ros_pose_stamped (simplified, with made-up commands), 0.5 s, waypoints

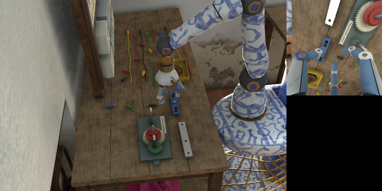R 401 -49 117, 0 1 -100, 96 -27 0, 49, tips 0 -33 146, 28 16 146, -28 16 147. Base. Camera 605 931 1037, -8 -74 -67, -98 18 -8
pose: {position: {x: 0.4013, y: -0.0495, z: 0.1165}, orientation: {x: -0.795, y: -0.606, z: -0.002, w: 0.003}}
gripper: {position: 0.0494}
thumb: {thumb_x: 0.0000, thumb_y: -0.0330, thumb_z: 0.1464}
index: {index_x: 0.0284, index_y: 0.0161, index_z: 0.1461}
middle: {middle_x: -0.0280, middle_y: 0.0162, middle_z: 0.1466}
base: {forward: 0.0000, left: 0.0000, turn_left: 0.000}

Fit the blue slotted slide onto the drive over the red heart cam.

pose: {position: {x: 0.3660, y: -0.1001, z: 0.0558}, orientation: {x: -0.751, y: -0.661, z: 0.001, w: 0.001}}
gripper: {position: 0.0505}
thumb: {thumb_x: 0.0000, thumb_y: -0.0334, thumb_z: 0.1465}
index: {index_x: 0.0290, index_y: 0.0163, index_z: 0.1462}
middle: {middle_x: -0.0281, middle_y: 0.0163, middle_z: 0.1467}
base: {forward: -0.0001, left: 0.0001, turn_left: 0.000}
